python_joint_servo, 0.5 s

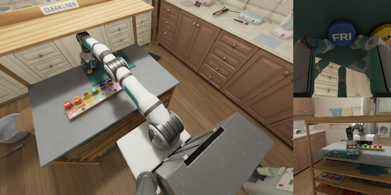R joints -6 71 27 10 66 -70, 875 123 33, 26 19 -95, 27 93 26, 55, tips 0 -35 146, 34 -11 147, 21 29 147, -21 29 146, -34 -11 146. Torso joints 585. Base. Camera 0 148 676, 43 -30 -85, -58 -82 0
arm.servo_j([-0.099, 1.236, 0.474, 0.179, 1.155, -1.218])
arm.gripper.move(0.055)
arm.move_thumb(0.000, -0.035, 0.146)
arm.move_index(0.034, -0.011, 0.147)
arm.move_middle(0.021, 0.029, 0.147)
arm.move_ring(-0.021, 0.029, 0.146)
arm.move_little(-0.034, -0.011, 0.146)
torso.move(0.585)
base.move(0.000, 0.000, 0.000)

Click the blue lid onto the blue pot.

arm.servo_j([-0.099, 1.231, 0.470, 0.085, 1.306, -1.186])
arm.move_index(0.035, -0.011, 0.146)
